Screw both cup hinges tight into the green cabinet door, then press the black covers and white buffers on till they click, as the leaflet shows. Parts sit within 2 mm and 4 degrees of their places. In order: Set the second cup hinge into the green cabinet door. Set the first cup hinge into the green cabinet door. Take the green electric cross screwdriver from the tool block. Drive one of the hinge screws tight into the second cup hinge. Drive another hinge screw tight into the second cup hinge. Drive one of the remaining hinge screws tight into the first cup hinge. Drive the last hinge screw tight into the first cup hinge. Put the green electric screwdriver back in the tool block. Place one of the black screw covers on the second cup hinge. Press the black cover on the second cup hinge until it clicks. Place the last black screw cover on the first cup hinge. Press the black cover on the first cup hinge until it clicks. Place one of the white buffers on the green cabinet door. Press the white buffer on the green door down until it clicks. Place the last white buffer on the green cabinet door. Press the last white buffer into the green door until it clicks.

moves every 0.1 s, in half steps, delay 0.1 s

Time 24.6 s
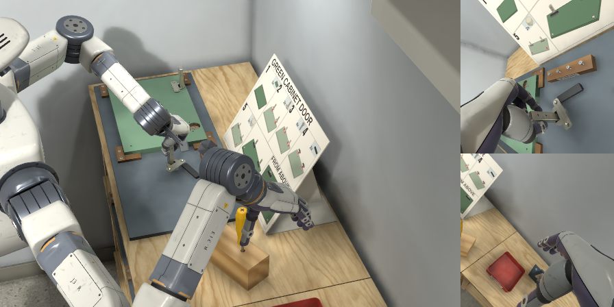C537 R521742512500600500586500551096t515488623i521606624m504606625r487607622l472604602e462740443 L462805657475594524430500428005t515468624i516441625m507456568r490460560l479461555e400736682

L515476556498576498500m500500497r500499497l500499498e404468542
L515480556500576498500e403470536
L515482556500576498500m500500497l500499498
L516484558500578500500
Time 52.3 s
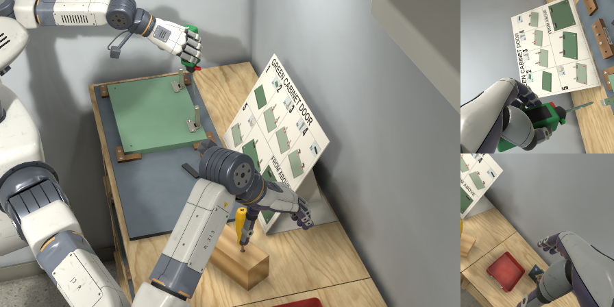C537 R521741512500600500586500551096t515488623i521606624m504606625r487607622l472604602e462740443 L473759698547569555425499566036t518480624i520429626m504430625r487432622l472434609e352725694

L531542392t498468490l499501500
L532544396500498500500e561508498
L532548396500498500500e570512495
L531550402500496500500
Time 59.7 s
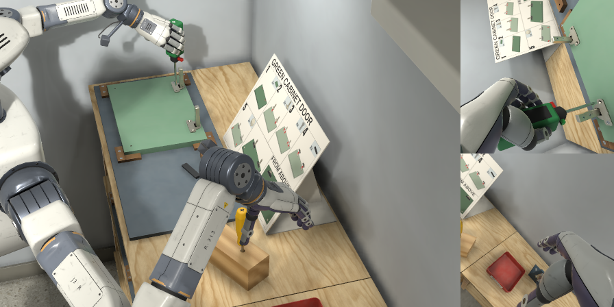C537 R521742512500600500586500551096t515488623i521606624m504606625r487607622l472604602e462741443 L458779747548569554428495570036t517480624i521429626m504430626r488431622l472433609e352736694

hold
L505476483
L512454464500498500500
L521438432
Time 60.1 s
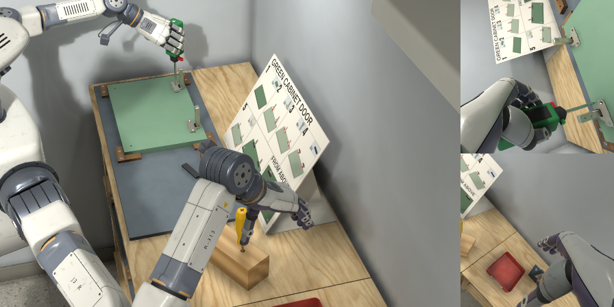C537 R521742512500600500586500551096t515488623i521606624m504606625r487607622l472604602e462741443 L459775745548569554429495570036t517480624i521429626m504430626r488431622l472433609e351735694

L527442406
L533450391502498500500
L536458385e489472498
L536466383500498498500e498470498
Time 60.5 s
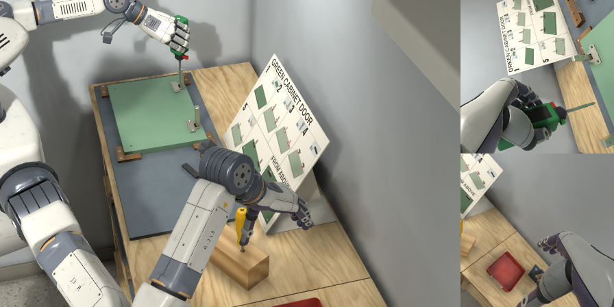C537 R521742512500600500586500551096t515488623i521606624m504606625r487607622l472604602e462741443 L465765726547569555428494569036t517480624i521429626m504430626r488431622l472433609e348730694

L535472381
L537478378500498498500t500469490i499517495m500508497l501502499
L537484380
L539490378
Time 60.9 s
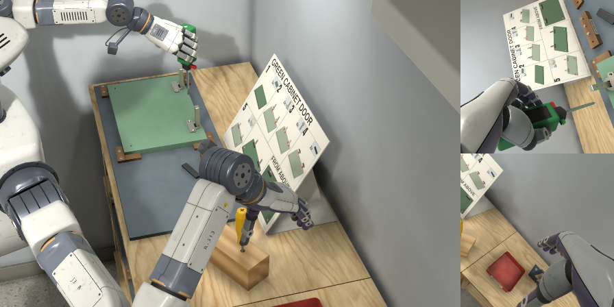C537 R521742512500600500586500551096t515488623i521606624m504606625r487607622l472604602e462741443 L471761706547568556427495568036t518480624i521429626m504430626r488432622l472433609e350726694

L537498380500498500500t500467489i499518495
L537504378t500465488i499519495m500509497r501504499e555486499
L537512380500498498500e568488495
L536528383500498498500
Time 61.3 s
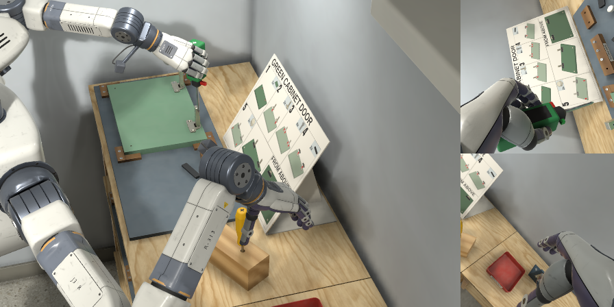C537 R521741512500600500586500551096t515488623i521606624m504606625r487607622l472604602e462740443 L478761683547568556426495567036t518480624i519428626m504430625r488432622l472434609e358724694

L535542391
L528558410500498500500
L520568434500498500500
L510564460
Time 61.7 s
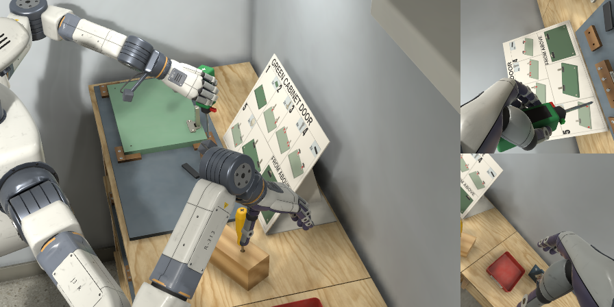C537 R521742512500600500586500551096t515488623i521606624m504606625r487607622l472604602e462740443 L484770663546568557425495566036t518480624i519428626m504430625r488432622l472434609e372726693

L505550479
L501528494
hold
hold
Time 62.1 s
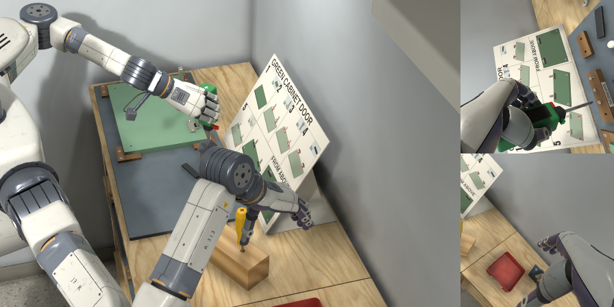C537 R521742512500600500586500551096t515488623i521606624m504606625r487607622l472604602e462741443 L485779659546568557425495566036t518480624i519428626m504430625r488432622l472434609e377732692

hold
L492500501499498496500t499466488i501519495l500501500
L485502505499498492500
L479506506496496488500
L481504505496498488500
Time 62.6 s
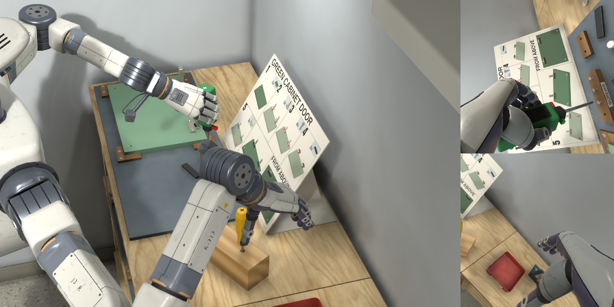C537 R521742512500600500586500551096t515488623i521606624m504606625r487607622l472604602e462741443 L484780660547567557424497565036t518480624i520428626m504430625r488432622l472434609e375733692

L480506503496498488500
L481506505498498490500
L482506503498496490500
L485504505496496490500t498467488
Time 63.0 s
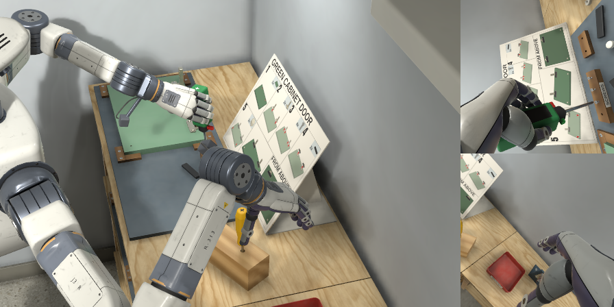C537 R521742512500600500586500551096t515488623i521606624m504606625r487607622l472604602e463741443 L481781661551565556423505564036t518480624i520428626m504430625r488432622l472434609e369737693

L488504502
hold
hold
Lt498465488m501509497r500504499
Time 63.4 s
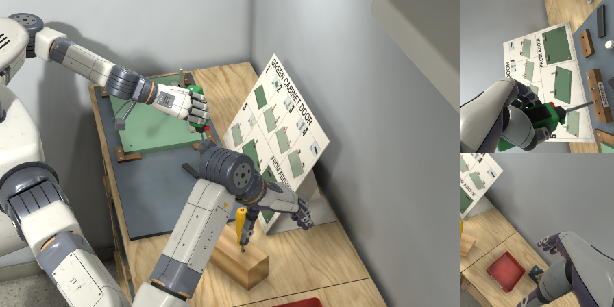C537 R521742512500600500586500551096t515488623i521606624m504606625r487607622l472604602e463741443 L478782662553564556423509563036t518480624i520428626m504430625r488432622l472434609e366740694

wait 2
L500498500502500498500
Le500498500
L500498498500500498500
L500498498
